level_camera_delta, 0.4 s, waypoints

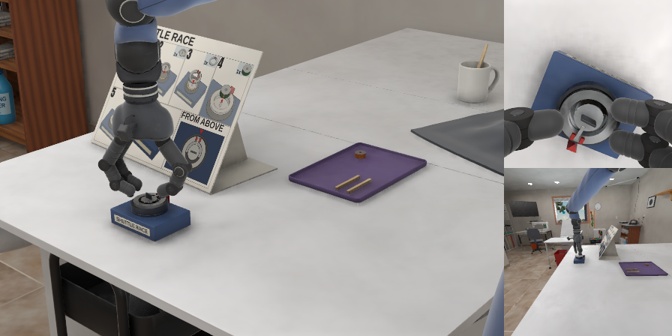R -196 617 1390, 0 100 0, -94 0 35, 38, tips 0 -32 160, 15 28 161, -15 30 162. Base. Camera 685, 0 38 93, 100 1 0

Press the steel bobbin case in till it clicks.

R493437481500500500520t500491506i500512507m500510507
